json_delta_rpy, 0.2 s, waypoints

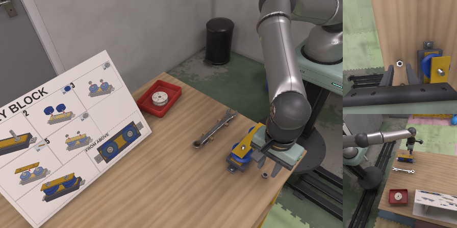R 671 117 41, 0 0 -100, 0 -100 0, 30. Camera 1095 220 662, -46 -52 -72, -70 71 -6

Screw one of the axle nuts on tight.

{"arm": {"position": {"x": 0.6, "y": -0.3, "z": -17.9}, "rotation": {"roll": 0.0, "pitch": 0.0, "yaw": 0.2}}}
